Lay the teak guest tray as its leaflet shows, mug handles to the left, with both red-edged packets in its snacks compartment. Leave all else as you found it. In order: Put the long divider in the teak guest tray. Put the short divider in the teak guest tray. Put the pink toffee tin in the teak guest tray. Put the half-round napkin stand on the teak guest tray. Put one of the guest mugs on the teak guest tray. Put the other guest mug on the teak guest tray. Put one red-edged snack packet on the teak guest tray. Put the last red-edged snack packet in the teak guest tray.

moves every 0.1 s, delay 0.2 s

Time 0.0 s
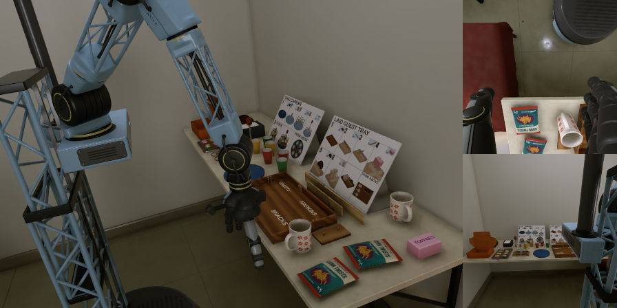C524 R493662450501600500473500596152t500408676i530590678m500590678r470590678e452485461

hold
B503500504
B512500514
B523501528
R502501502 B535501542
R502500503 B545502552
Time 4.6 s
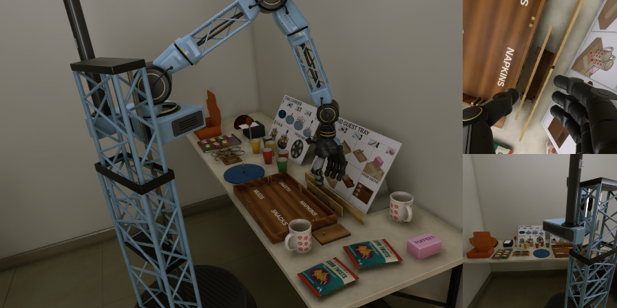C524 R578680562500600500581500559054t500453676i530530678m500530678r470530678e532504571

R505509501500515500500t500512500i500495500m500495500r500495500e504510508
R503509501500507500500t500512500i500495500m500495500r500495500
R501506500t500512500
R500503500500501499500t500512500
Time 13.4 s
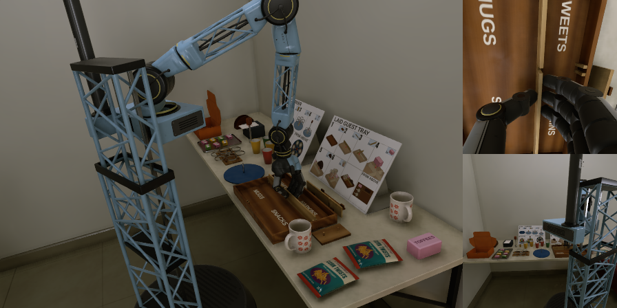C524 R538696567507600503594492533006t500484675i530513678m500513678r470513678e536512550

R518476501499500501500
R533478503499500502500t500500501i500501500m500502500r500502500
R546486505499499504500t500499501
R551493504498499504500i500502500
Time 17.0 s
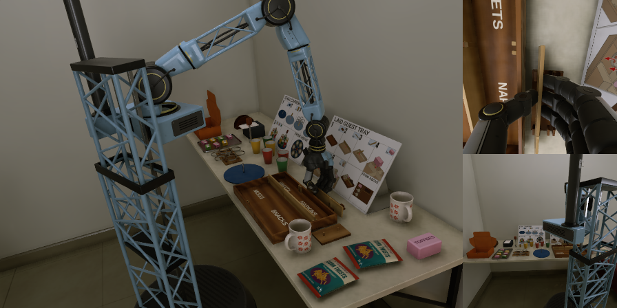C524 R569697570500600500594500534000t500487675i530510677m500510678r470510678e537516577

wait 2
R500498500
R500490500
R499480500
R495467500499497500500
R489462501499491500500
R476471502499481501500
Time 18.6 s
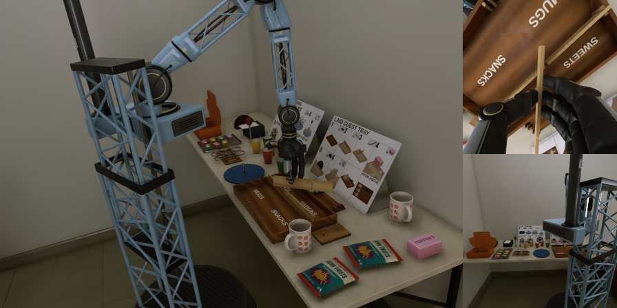C524 R543681571501600496546503589000t500487675i530510677m500510678r470510678e527497577

R457498503498466501500
R460498503498468500500
R464499503498471501500
R473500502498479501500
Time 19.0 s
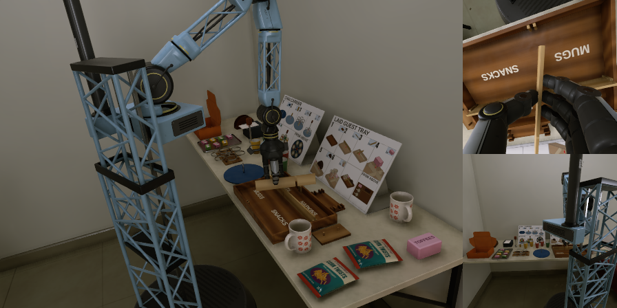C524 R523680572502600493493507600000t500487675i530510677m500510678r470510678e524495585

R483502501499486501500
R492502500
R497501500
hold
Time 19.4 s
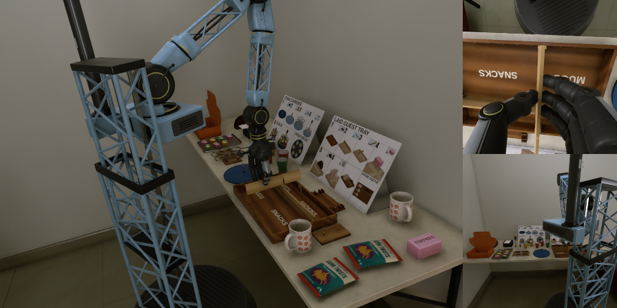C524 R513680572503600492467509594000t500487675i530510677m500510678r470510678e521497595

hold
R501503502497501499500t500526486m500483493r500485493
R502506504494502498500
R502508504
R501508502
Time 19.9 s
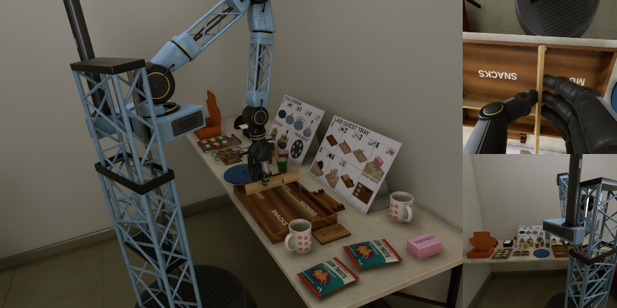C524 R513681572503600492466509594000t500487675i530510677m500510678r470510678e521498598

R500508498e504510503
R499507499500500499500e505508500
R498505500e503506500
R498503499500500500500
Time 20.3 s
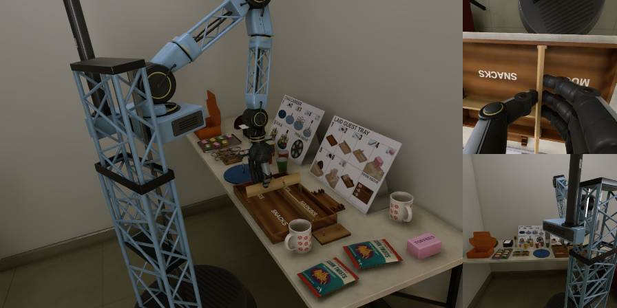C524 R513684573505599487468514594000t500487675i530510677m500510678r470510678e520503606

R499505499499500502500
R501508499499500504500
R503507500
R505505500
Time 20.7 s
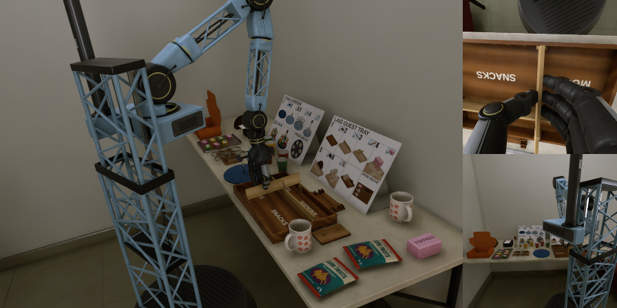C524 R513686573505599487467514593000t500487675i530510678m500510678r470510677e521505607

R503505500501500499500
R500507499503500498500i500484493m500483492r500487495
R499507498506500500500
R500505497508500502500
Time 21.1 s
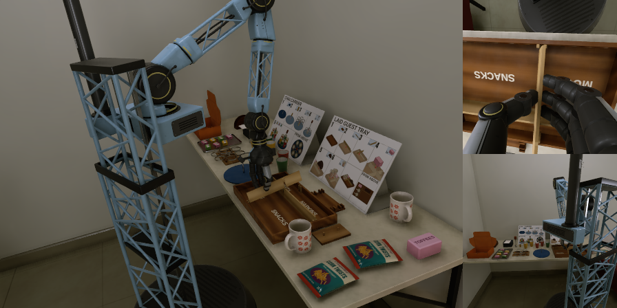C524 R514688573504599487467514593000t500487675i530511678m500510678r470509676e522506606

R502503496510500504500
R502502496511500505500e516498434
R502504496e511501453
R501505498e507504477
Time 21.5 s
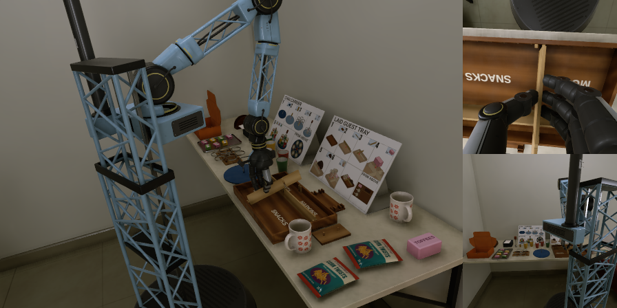C524 R513690573504600495467506594000t500487675i530512678m500510678r470509676e529507591

R500505501501500502500e504505491
R500503499
R500503498
R499503498i500483491r500488495
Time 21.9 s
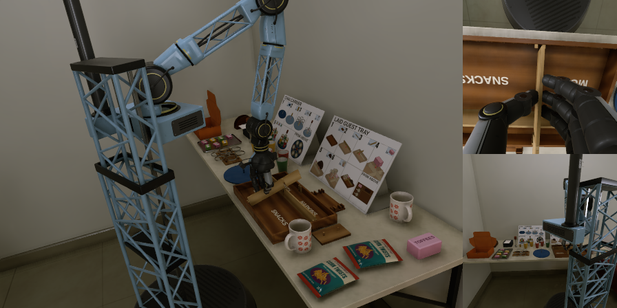C524 R513691572501600503467498594000t500487675i530511678m500510678r470509677e532507580

R500504499
R500504500
R501504501
hold
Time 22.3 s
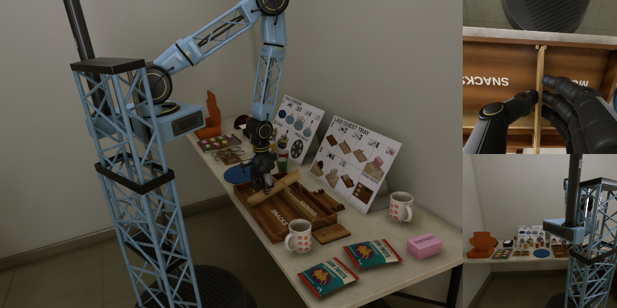C524 R513691571501600504466497594000t500487675i530511678m500510678r470509677e532508579

hold
R500496500
R500488500
R500480500498500504500
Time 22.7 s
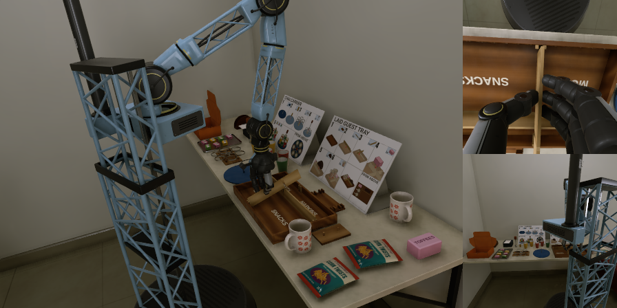C524 R513691571501600504467497594000t500488674i530511678m500510678r470509677e532508579

R501476501496500507500
R502481503492500512500
R502488504489499516500
R503493504490499515500
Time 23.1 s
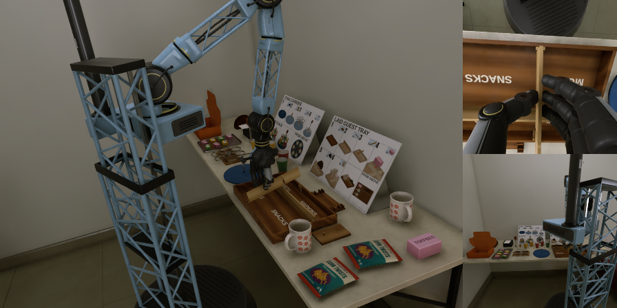C524 R513684571496600501467498594000t500488674i530510677m500510678r470510678e528500578

R502495502493499511500
hold
R500499500499500502500
hold
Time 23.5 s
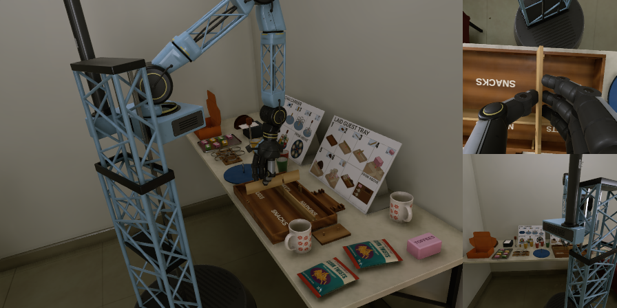C524 R514680572478597488466504594000t500488674i530510677m500510678r470510678e526497581

Rt500525488m500482492r500485494
R500501500
R500503501500501498500
R500504502501503496500
